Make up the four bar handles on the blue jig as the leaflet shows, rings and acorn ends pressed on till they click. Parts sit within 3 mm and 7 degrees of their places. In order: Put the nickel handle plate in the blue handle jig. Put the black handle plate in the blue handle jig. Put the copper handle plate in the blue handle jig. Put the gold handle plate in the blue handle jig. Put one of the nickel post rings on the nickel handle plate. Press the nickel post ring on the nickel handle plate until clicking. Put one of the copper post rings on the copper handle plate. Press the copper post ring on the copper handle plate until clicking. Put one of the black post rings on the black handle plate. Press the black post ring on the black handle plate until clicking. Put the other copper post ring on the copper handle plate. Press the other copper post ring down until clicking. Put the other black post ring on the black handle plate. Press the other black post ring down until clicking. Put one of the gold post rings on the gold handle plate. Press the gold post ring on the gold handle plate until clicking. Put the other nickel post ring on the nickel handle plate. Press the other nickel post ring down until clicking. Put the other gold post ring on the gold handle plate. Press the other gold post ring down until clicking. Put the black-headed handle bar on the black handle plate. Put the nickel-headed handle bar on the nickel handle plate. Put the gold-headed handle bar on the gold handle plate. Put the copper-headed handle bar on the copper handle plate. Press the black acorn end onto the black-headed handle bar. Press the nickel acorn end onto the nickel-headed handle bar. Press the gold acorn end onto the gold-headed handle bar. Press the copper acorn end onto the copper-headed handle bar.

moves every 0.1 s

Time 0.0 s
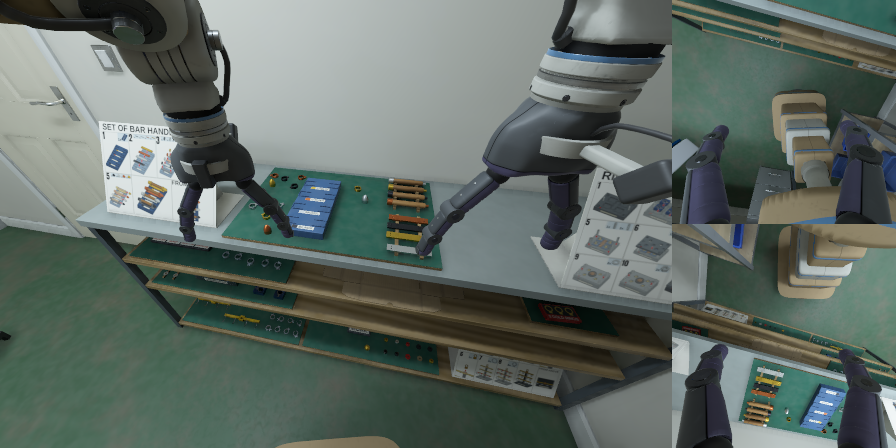C541 R543548298500600500400500494126t500426646i500574647e591477267 L462563318500600500600500506126t500575646i500426647e425486275 E496541

R500499499 L500499499
R499496499e500501506 L500496498
R499490498e501500514 L499490498e501493502
R499481498e501494518 L499481499e500486502
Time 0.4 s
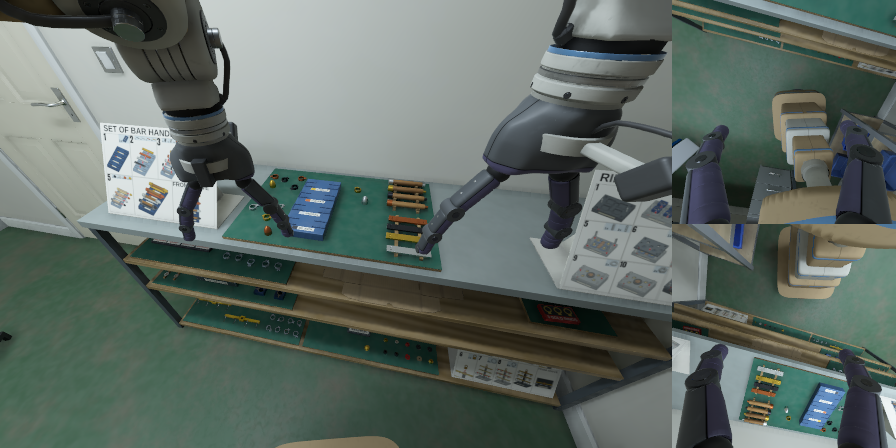C541 R543548298500600500400500494126t500426646i500574647e591480269 L462563318500600500600500506126t500575646i500426647e425487275 E496541

R500475498e499485511 L500475499e502481502
R500470499e496478503 L500470498e503478500
R500473499e496477500 L499473498e503479501
R499476498e497477500 L499476498e502480502
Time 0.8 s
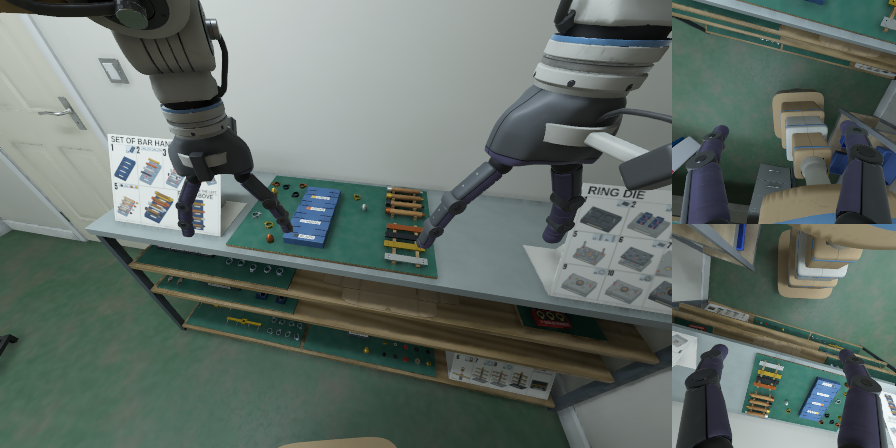C541 R543546299500600500400500494126t500426646i500574647e591481272 L462561319500600500600500506126t500575646i500426647e426488276 E496541

R499477499e498478501 L500477499e502481503
R499478499e499479501 L500478499e501482503
R499484499e501482504 L500485499e499485505
L499493499e499493505
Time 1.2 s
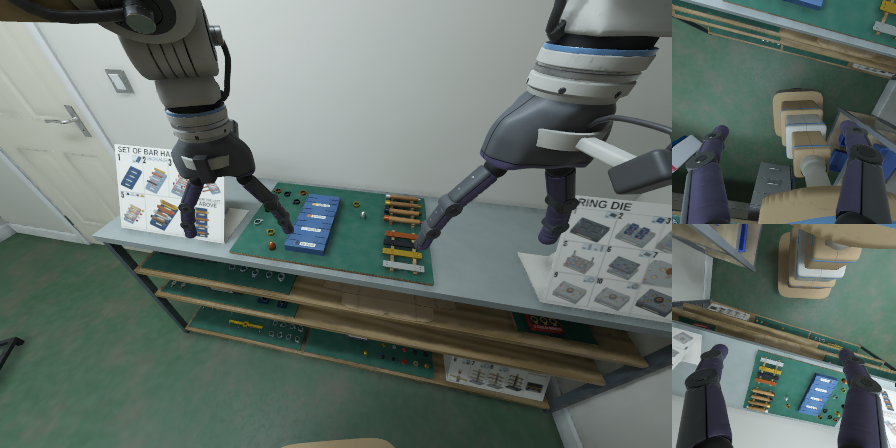C541 R543548300500600500400500494126t500426646i500574647e590482273 L462563320500600500600500506126t500575646i500426647e425489278 E496541

hold
L499499498
R500498498
hold
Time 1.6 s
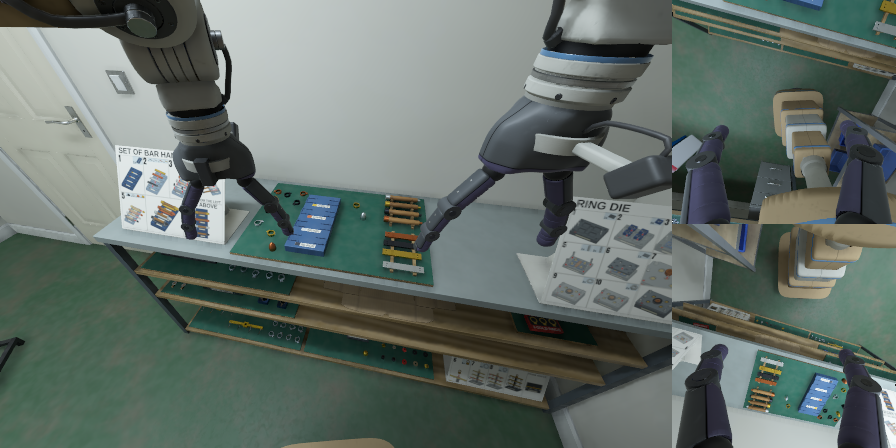C541 R543548300500600500400500494126t500426646i500574647e591481273 L462563319500600500600500506126t500575646i500426647e425489278 E496541

E498501
E481506
E454515
E428524
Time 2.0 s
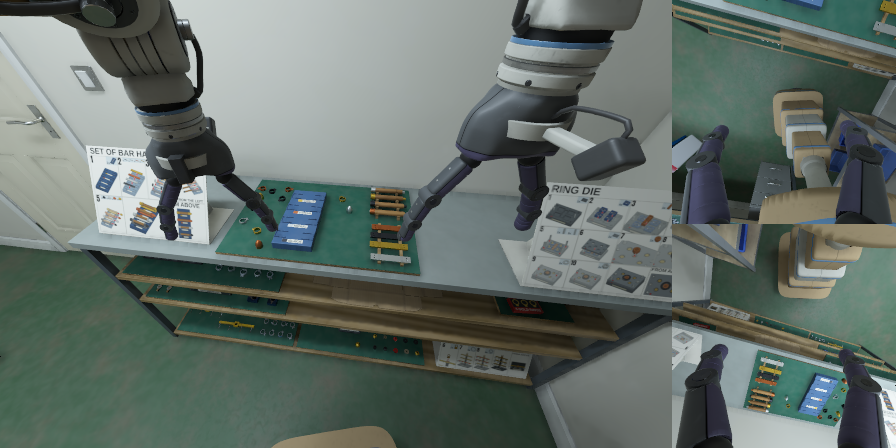C543 R536547304500600500401500484126t500426646i500574647e586480282 L453562316500600500599500517126t500575646i500426647e420488271 E491543

E417527
E430523
hold
hold
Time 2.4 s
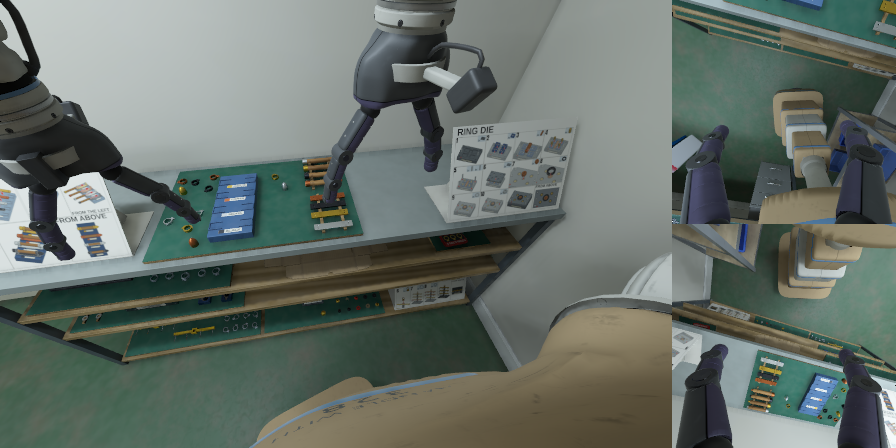C548 R514546312500600500409500458126t500426646i500574647e568478305 L431560301500600500590500543126t500575646i500426647e412486249 E475548

hold
hold
hold
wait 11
R502499488t500510500i500490500e503497496
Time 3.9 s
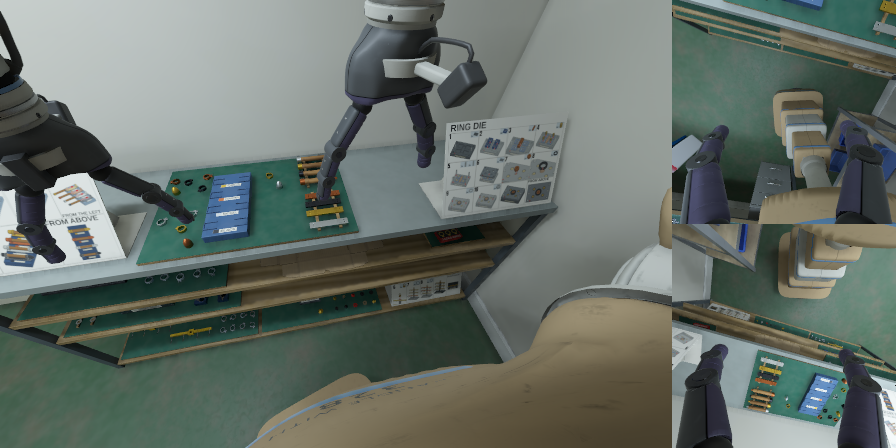C548 R513546312500600500410500456126t500426646i500574647e567478306 L431560300500600500590500544126t500575646i500426647e412486248 E474549

R504499477t500512500i500488500e508494491
R506498467t500511499i500489499e512492487
R507498463t500508499i500490499e512494488
R507499463t500506500i500489500
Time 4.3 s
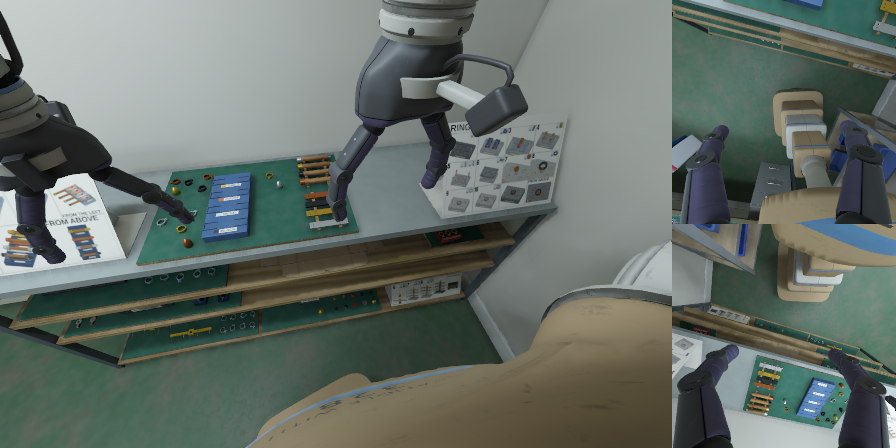C548 R515546301500600501410500456102t500440646i500559647e572476301 L431560300500600500590500544126t500575646i500426647e412486248 E474549

R506499469t500505500i500488500
R504499480t500505500i500488499
Rt500507500i500488494
Rt500508500i500487488
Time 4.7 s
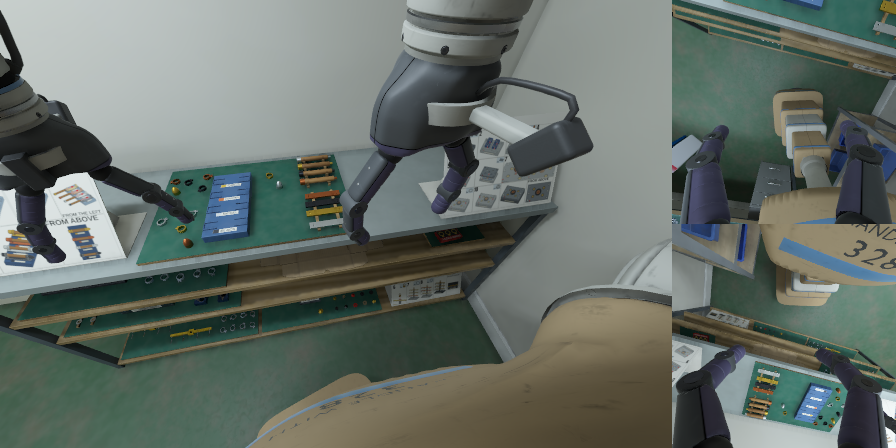C548 R517546293500600500410500456079t500447646i500543645e574475301 L430560300500600500590500544126t500575646i500426647e412486248 E474549

Rt500508500i500487486
Rt500508496i500489490
Rt500508492i500490495
R500498497t500509490i500492499
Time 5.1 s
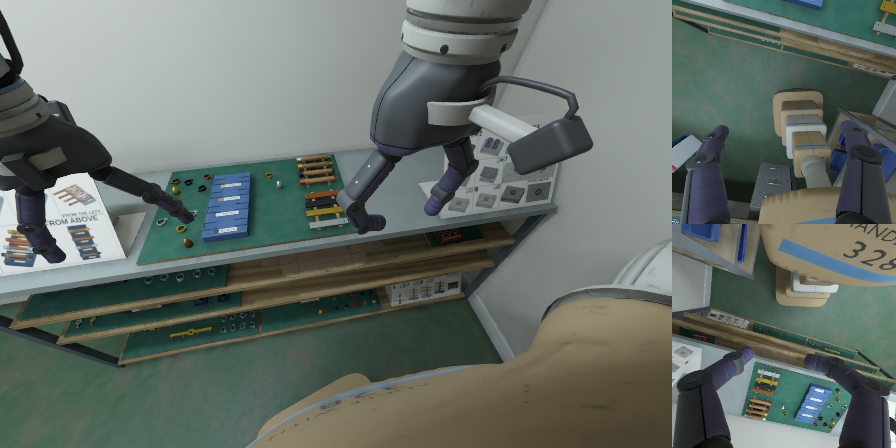C548 R517546293500600500410500456055t500457644i500529631e574476301 L430560300500600500590500544126t500575646i500426647e412486248 E474549

R499498496t500512488
Rt500510492i500497500
Rt500507496
Rt500505499
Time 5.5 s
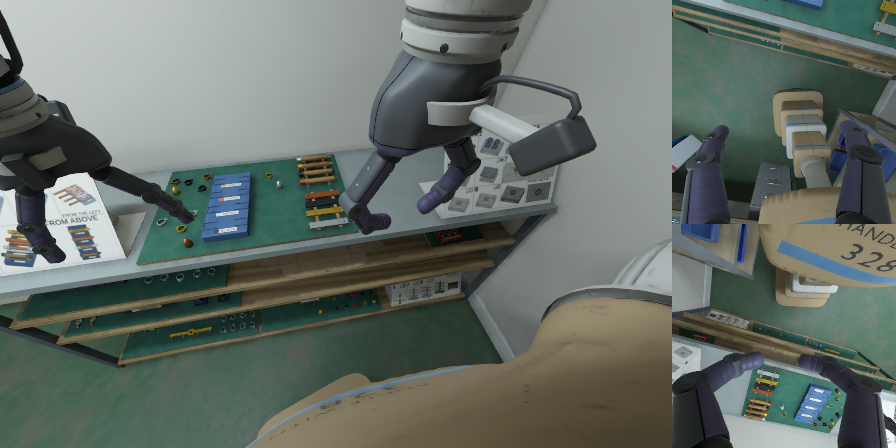C548 R517545292500600500410500456034t500472631i500522631e574475301 L430560300500600500590500544126t500575646i500426647e412486248 E474549

Rt500505500
Rt500504500
B502502500
B506505499
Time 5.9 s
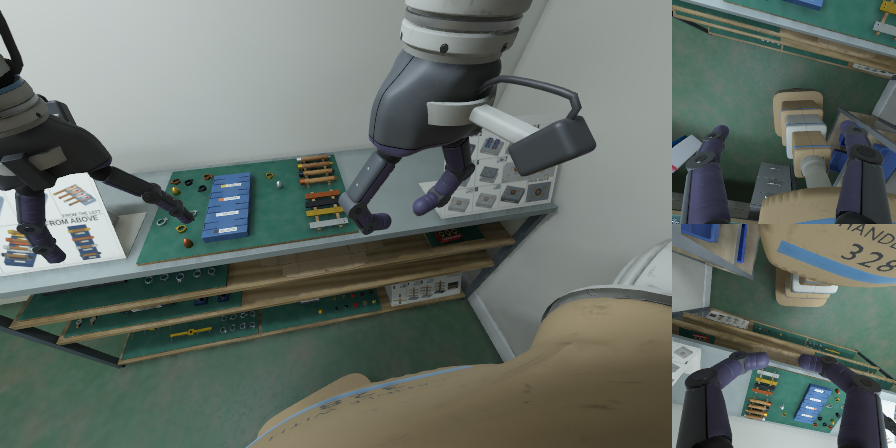C548 R516545292500600500410500456029t500477631i500522631e573475301 L430560300500600500590500544126t500575646i500426647e411486248 E474549

B511510499
B517516498
B522521498
B527525497
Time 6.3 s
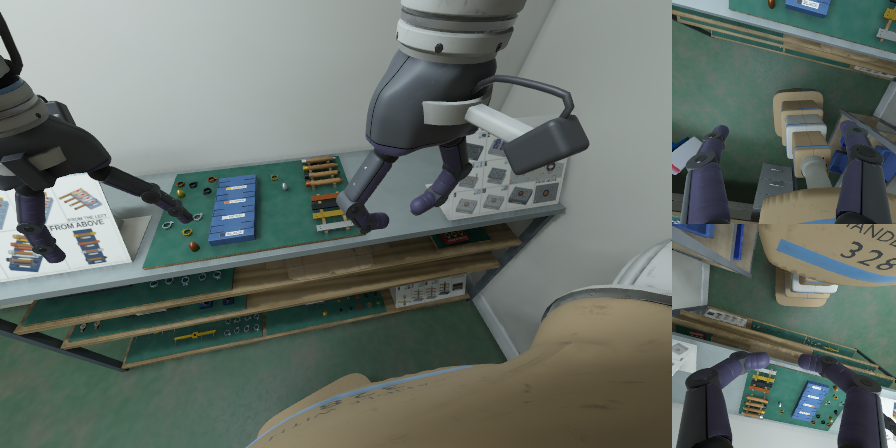C548 R516545293500600500410500456029t500477631i500522631e572475301 L430560300500600500590500544126t500575646i500426647e411486248 E474549

B532529497
B536533496
B539537496
B543540495
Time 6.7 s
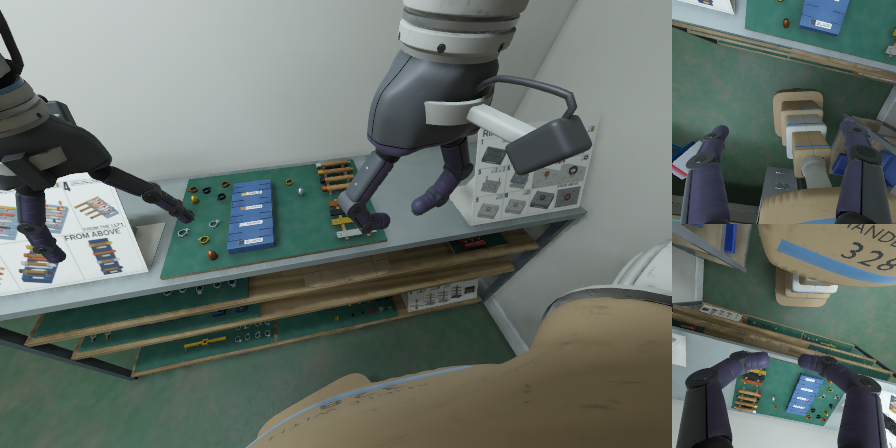C548 R516545293500600500410500456029t500477631i500522631e573475301 L430560300500600500590500544126t500575646i500426647e411486248 E474549

B545542495
B548544495
B548544495
B549545495
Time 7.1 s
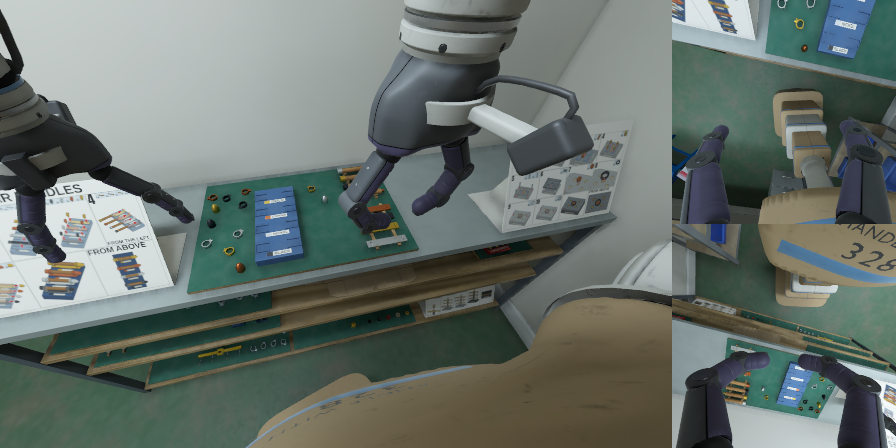C548 R516545293500600500410500456029t500477631i500522631e574475301 L430560300500600500590500544126t500575646i500426647e412486248 E474549

B549545495
B547544495
B547543495
B544541496
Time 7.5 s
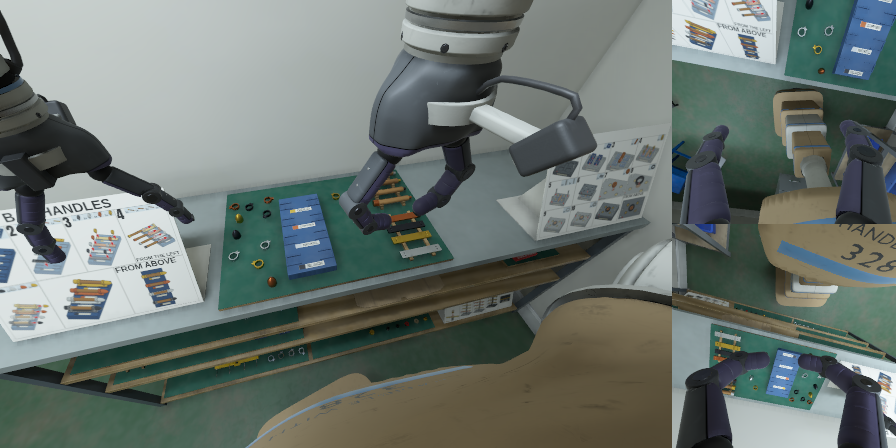C548 R517545292500600500410500456029t500477631i500522631e574475301 L431560300500600500590500544126t500575646i500426647e412486248 E474549

B540537496
B538535496
B533531497
B529527497
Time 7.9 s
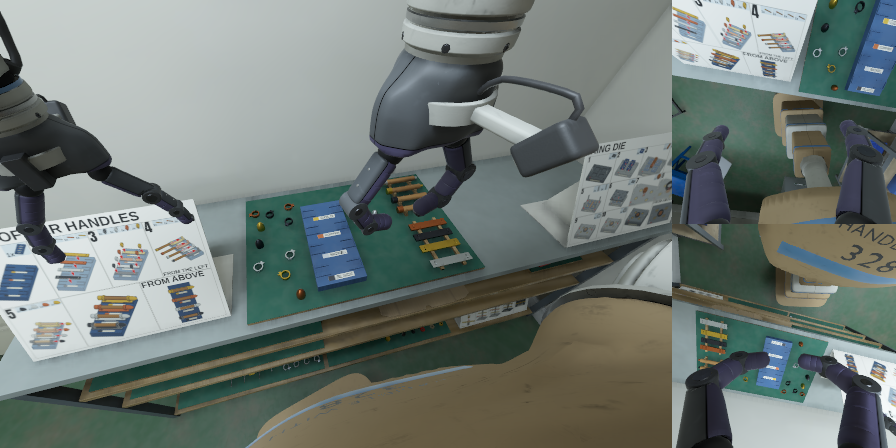C548 R517545292500600500410500456029t500477631i500522631e572475301 L431560300500600500590500544126t500575646i500426647e410486248 E474549

B524523497
B519517498
B514513499
B507507499
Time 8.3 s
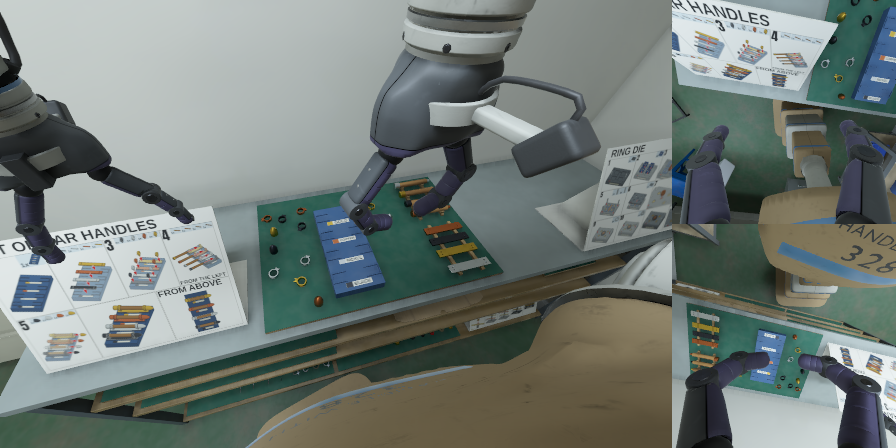C549 R517545292500600500410500456029t500477631i500522631e574475300 L431560300500600500590500544126t500575646i500426647e412486247 E474549

hold
hold
R502499499
hold
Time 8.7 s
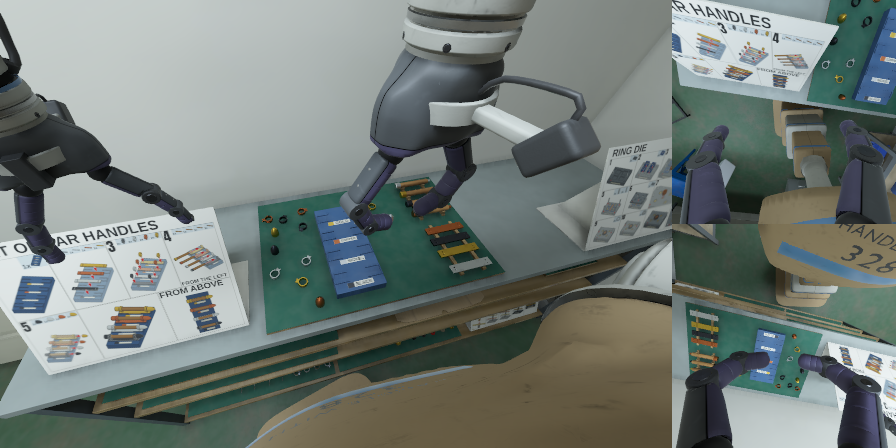C548 R517545292500600500410500456029t500477631i500522631e573475301 L430560300500600500590500544126t500575646i500426647e411486248 E474549

hold
hold
hold
hold
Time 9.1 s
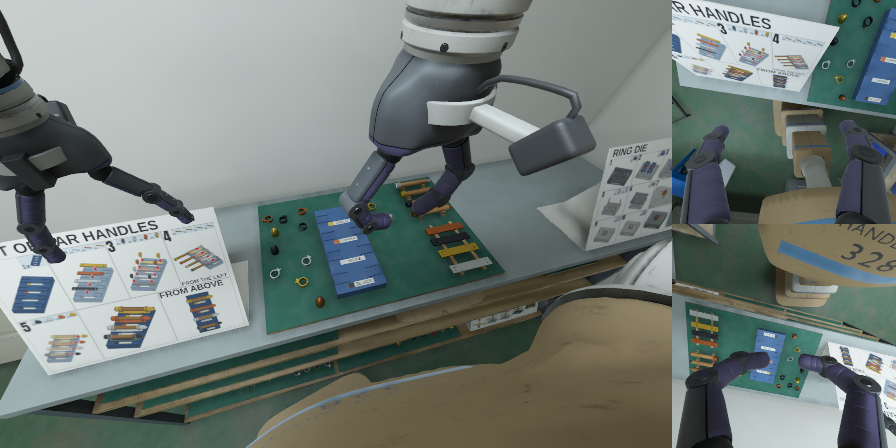C548 R517545292500600500410500456029t500477631i500522631e574475300 L430560300500600500590500544126t500575646i500426647e412486248 E474549

R505507505 L493500498504493499500t500491500i500510500
R509517513500499500500 L485502498508486497500t500488500i500512500e473501484
R513526521500495500500 L477505498512479494500t500489500i500511500e460503474
R516532525500490500500 L472506498515473491500t500492500i500511500e451510468
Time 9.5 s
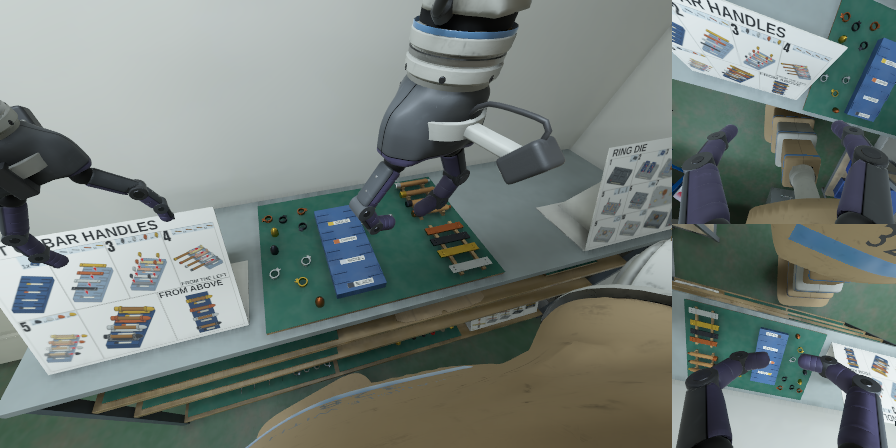C548 R520552298500600499411500454029t500477631i500522631e576479305 L425562300503599510580492559108t500563646i500438647e402487242 E474549

R519537529501485500500 L469507497516470489500t500494500i500511500
R522541533501482500500 L467507497517469487500t500495500i500511500
R523543535501481500500e515522517 L467507498516470484500t500494500i500511500
R524544536501481500500e515522514 L466507498516470482500t500493500i500511500
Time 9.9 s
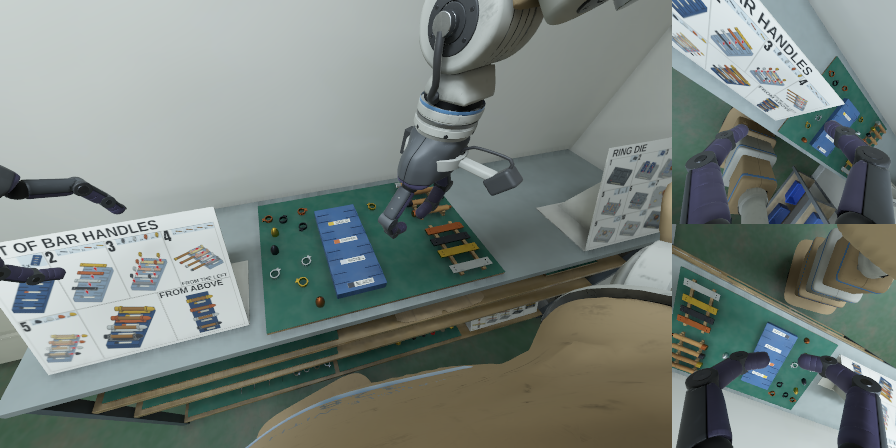C548 R528569312500600498425499434029t500477631i500522631e583489314 L412565301511593536544463582087t500555646i500451647e381497226 E474549

R524543536502481500500e514525515 L467508497515471480500t500492500i500511500
R524544536502481500500e513529517 L467508497514472478500t500492500i500511500
R524544536502481500500 L468508498513474477500t500492500i500512500
R524544536502481500500 L471507499512477478500t500492500i500512500
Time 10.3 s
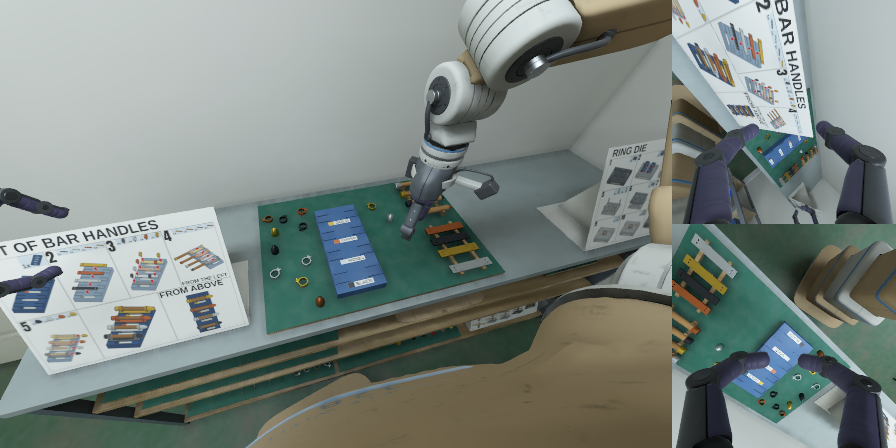C548 R538588327500600498446499416029t500477631i500522631e589501320 L398568301519578560495440580063t500545646i500465647e368513207 E474549

R525544536502481500500 L476505499509482481500t500493500i500513500
R527544536502481500500 L482504498507487485500t500489500i500513500
R532543532502481500500 L491501499504493492500t500488500i500513500
R537542526502481500500e520537502 L498500499502498497500t500487499i500506499
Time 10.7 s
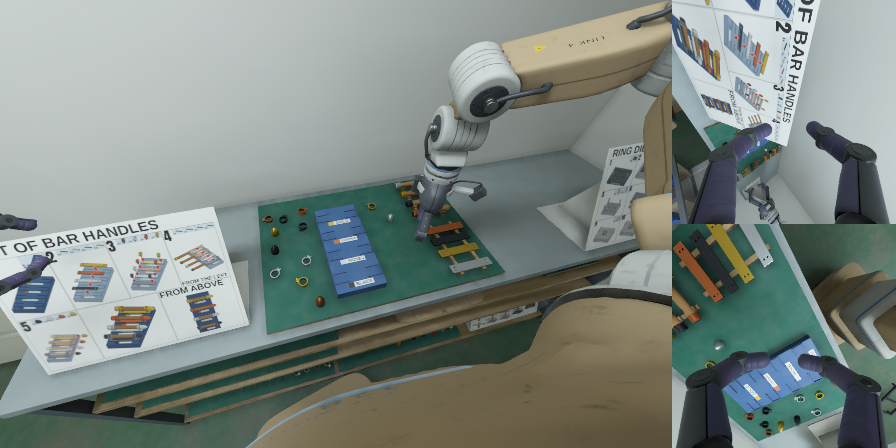C548 R549607341500600499470499405029t500477631i500522631e595514324 L390570301521567571466437570035t500532647i500480647e365523197 E474549

R545539517502481500500e530537494 Lt500487499i500505499
R550535508502481500500e535536486 Lt500487500
R554532500501481500500e538532479 Lt500494498i500512496
R556528494501481500500e536529474 Lt500497500i500501500
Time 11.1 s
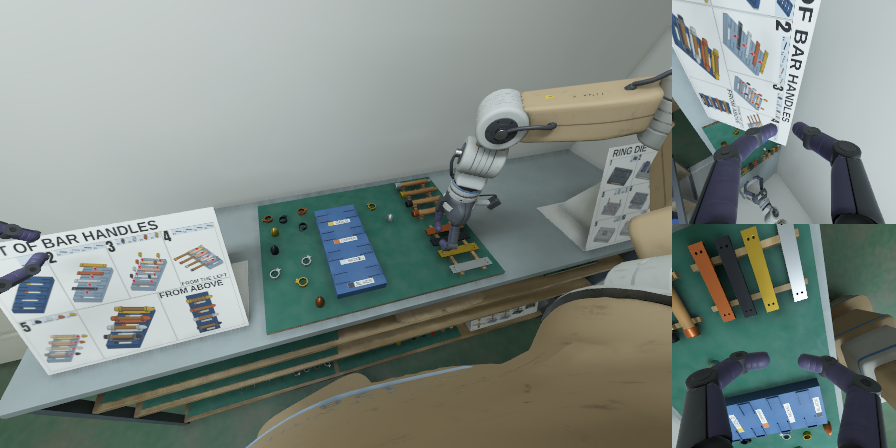C548 R568622345500600499498499400029t500477631i500522631e608529319 L390570301521567571466436569014t500517646i500487646e365524196 E474549

R556526491501481500500e535524470 Lt500492497i500511496
R555526490501482500500e530520470 Lt500483493i500520490
R545525492501487500500e520516476 Lt500499500i500500501e499501502
R534523494501492500500 Lt500506504i500489505
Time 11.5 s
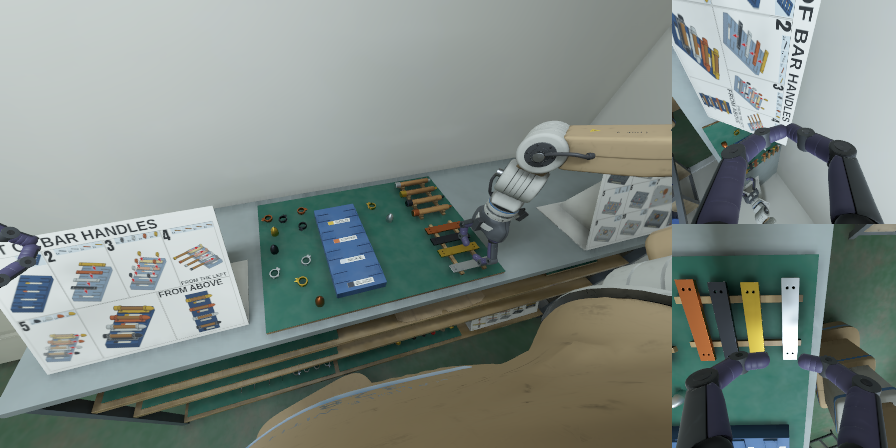C548 R590633342499600499521500402029t500477631i500522631e620537307 L390570301522567571466436569000t500510643i500496642e364524196 E474549

R520523496501496499500 Lt500506503
R506520498 Li500493502
R500512499
R499503499
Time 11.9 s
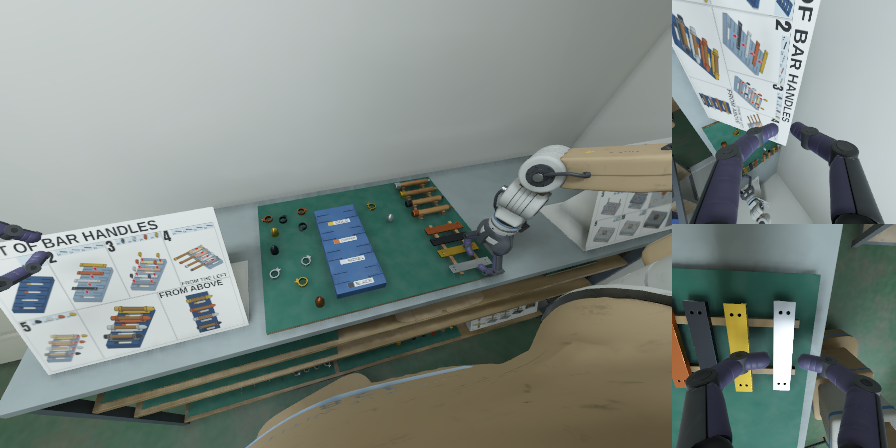C548 R595643341500600500525500403029t500477631i500522631e620540307 L390570301521567571466436569013t500516646i500486647e364524197 E474549

L500498498
hold
hold
hold
R500498500
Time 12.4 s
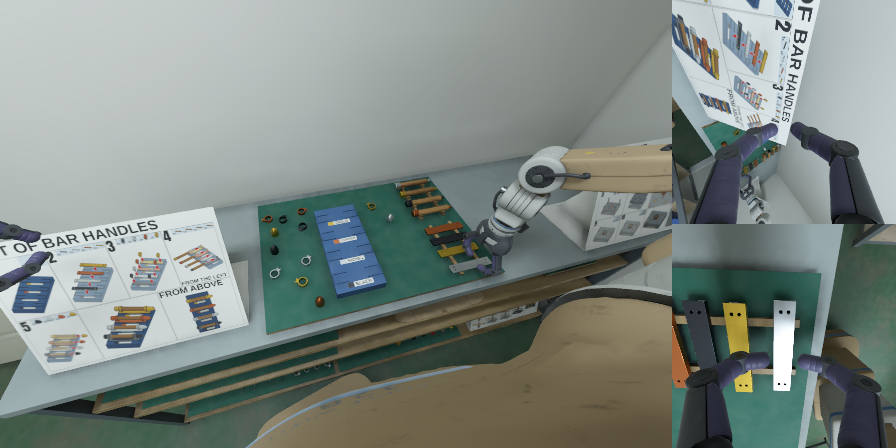C548 R595643341500600500525500403029t500477631i500522631e620540306 L390570301521567571466436569014t500516646i500485647e364524196 E474549

L500498498
R499498500
hold
hold
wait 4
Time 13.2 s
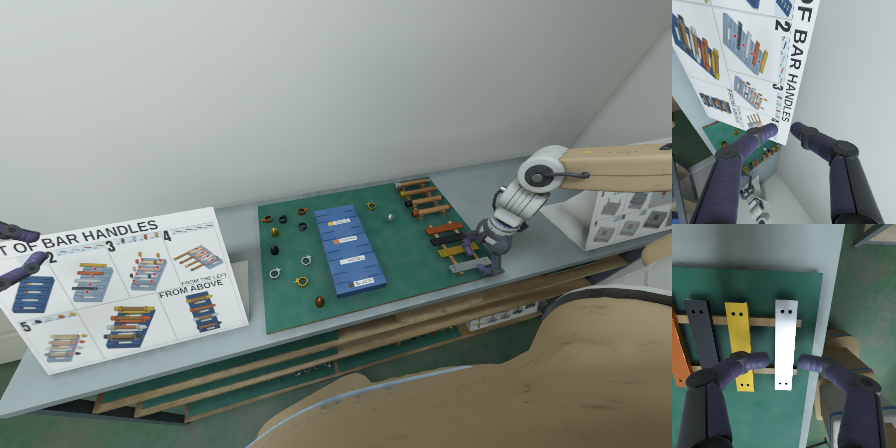C548 R595642342500600500525500403029t500477631i500522631e620540307 L390570301521567571466436569014t500516646i500485647e364524196 E474549

R500502498
R499507498
R499509498
R499508499
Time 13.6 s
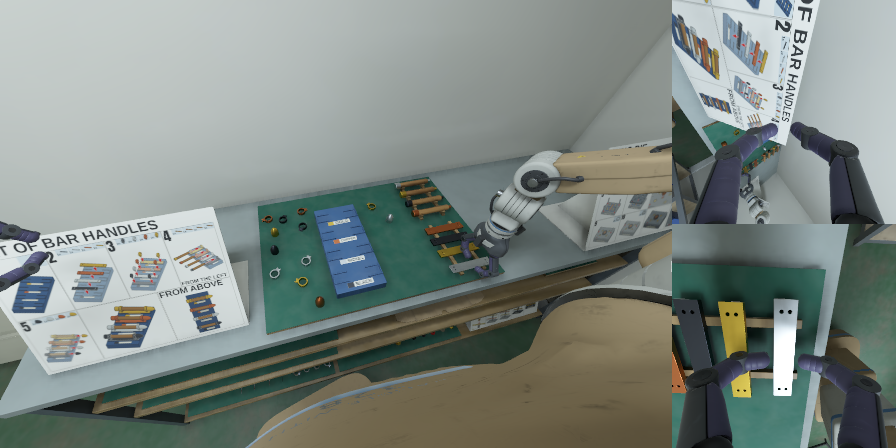C548 R594645341500600500525500403029t500477631i500522631e619540308 L390570301521567571466436569014t500516646i500485647e364524196 E474549

R500505499
R500503499
hold
hold
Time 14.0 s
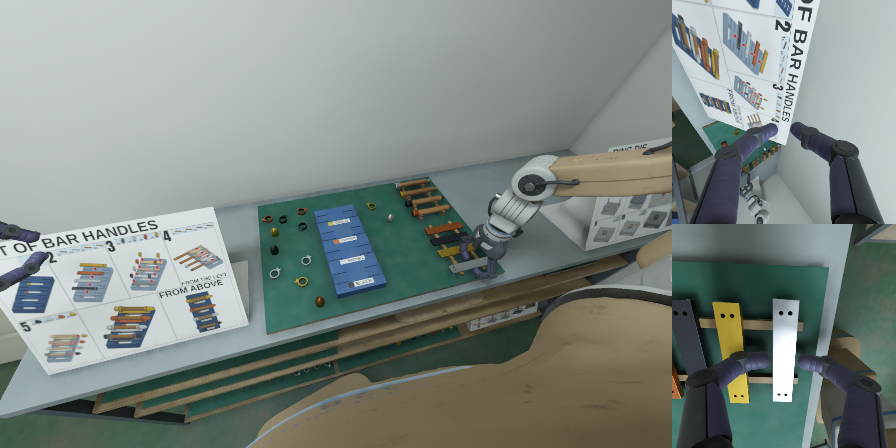C548 R594647341500600500525500403029t500477631i500522631e619541309 L390570301521567571466436569014t500516646i500485647e364524196 E474549

hold
R500499499t500504500i500495500
hold
Ri500495500
Rt500503500i500495500
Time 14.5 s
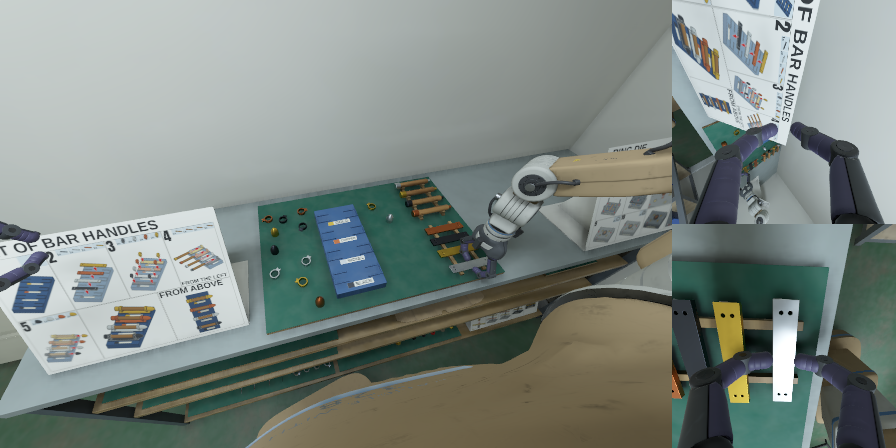C548 R594647341500600500525500403020t500481631i500518631e619541309 L390570301521567571466436569014t500516646i500485647e364524196 E474549

Rt500503500i500500499
Rt500499499i500498499
Rt500501498i500494497
hold
Rt500503499i500494498
Rt500503499
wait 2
R500495499
